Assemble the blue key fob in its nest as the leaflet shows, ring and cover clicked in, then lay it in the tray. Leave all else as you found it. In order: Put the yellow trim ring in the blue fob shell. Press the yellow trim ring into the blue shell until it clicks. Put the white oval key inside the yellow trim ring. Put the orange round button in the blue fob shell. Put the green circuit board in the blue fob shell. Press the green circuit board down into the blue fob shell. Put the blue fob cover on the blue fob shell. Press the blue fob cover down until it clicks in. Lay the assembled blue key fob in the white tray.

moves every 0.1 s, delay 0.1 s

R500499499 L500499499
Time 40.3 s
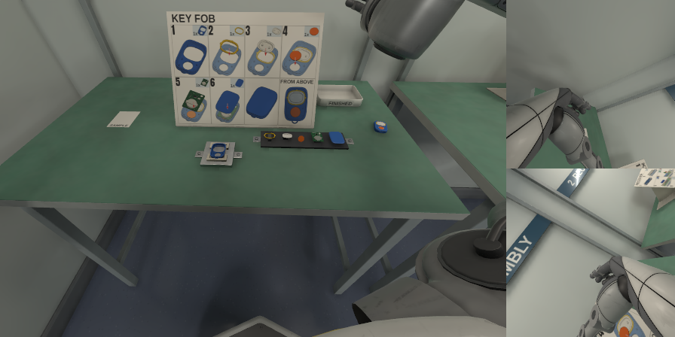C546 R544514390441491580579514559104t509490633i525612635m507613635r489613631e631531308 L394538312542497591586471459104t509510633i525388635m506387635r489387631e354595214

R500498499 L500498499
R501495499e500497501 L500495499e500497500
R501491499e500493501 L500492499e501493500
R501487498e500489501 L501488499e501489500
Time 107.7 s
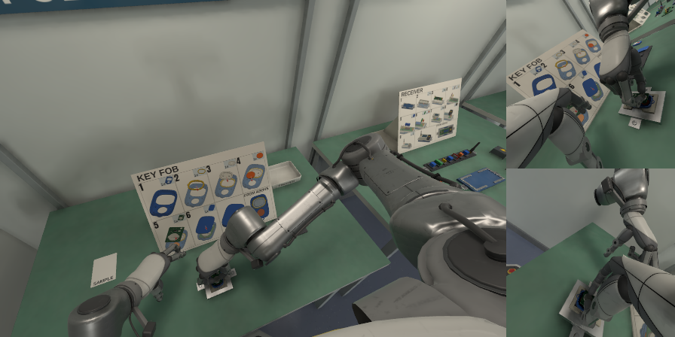C546 R473674302502600493407499464004t517537623i519565624m507548568r489547560e571591344 L441665302505598520475521405104t509510633i526387635m507387635r490457572e359603222

R500503501
R501502501
R501502501
hold
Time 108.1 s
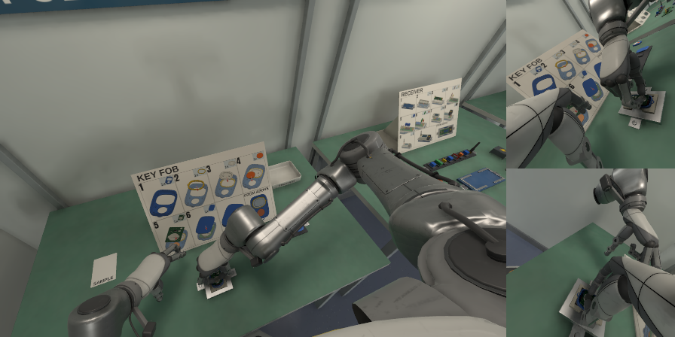C546 R473675302502600492407499463004t517537623i519565624m507548568r489547560e570590344 L441665302505598520475521405104t509510633i526387635m507387635r490457572e359603223

R500501500
hold
hold
R501499499
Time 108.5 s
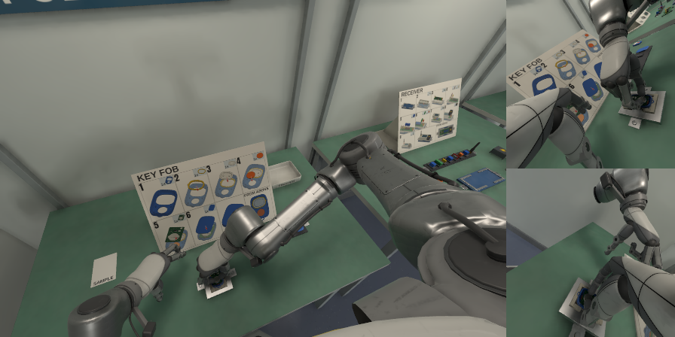C546 R472676302502600492407499463003t517537623i519565624m507548568r489547560e570591344 L441665302505598520475521405104t509510633i526387635m507387635r490457572e359603223

hold
hold
R501499499
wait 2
R501499499t500503499i500497499
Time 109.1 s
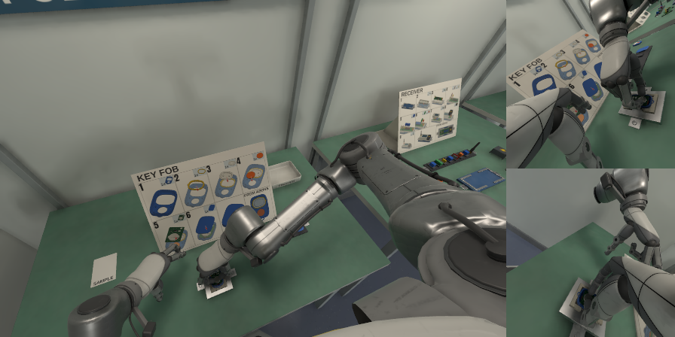C546 R472676302502600492407499463003t517537623i519565624m507548568r489547560e570591344 L441665302505598520475521405104t509510633i526387635m507387635r490457572e359603223

Rt500501500i500499500
Rt500499500i500501500
hold
Rt500498500i500502500
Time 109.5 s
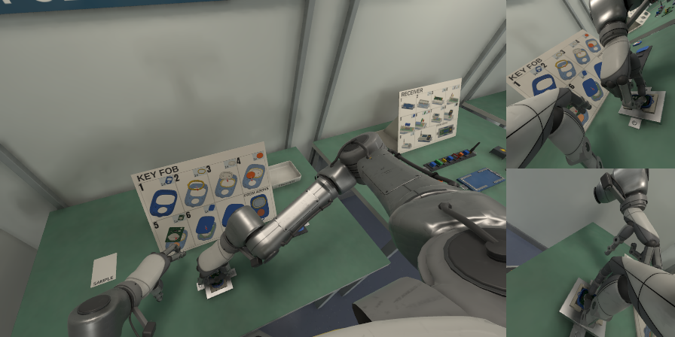C546 R473676302502600492407499463004t517537623i519565624m507548568r489547560e570591344 L441665302505598520475521405104t509510633i526387635m507387635r490457572e359603223

Rt499496500i499504500m500499505r500498504
Rt499493499i499507499m500499506r500497507
Rt499491499i499509499m500500506r500497507
Rt499491500i499508500m499500507r500499506
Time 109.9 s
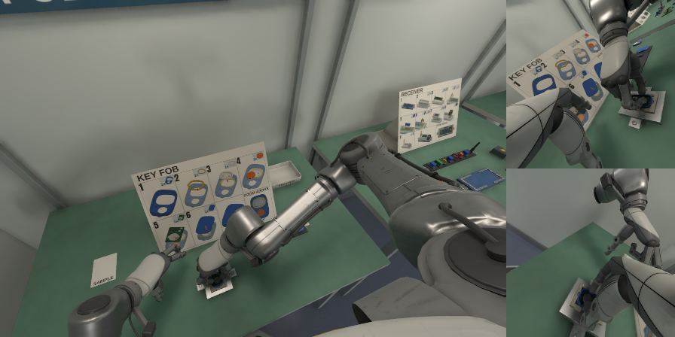C546 R473676302502600492407499463010t517532623i518570624m507547572r489545564e570591344 L441665302505598520475521405104t509510633i526387635m507387635r490457572e359603223

Rm499500506r500500504
Rr500500503
Rt500499500m500500502
R501498499
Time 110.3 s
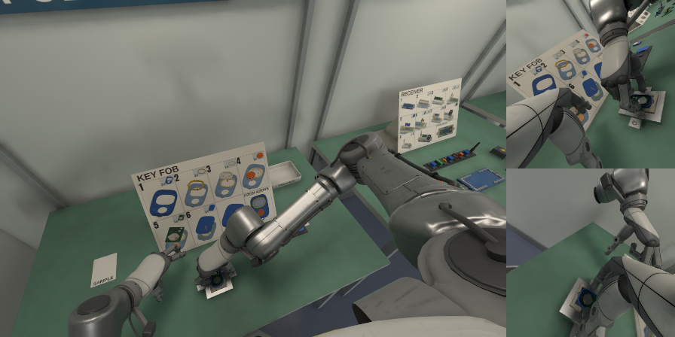C546 R473676302502600492407499463022t515524622i517578624m506547579r489543571e570591344 L441665302505598520475521405104t509510633i526387635m507387635r490457572e359603223

R501495499
R507491503504500502500
R517487508510500505500
R530486515515500507500
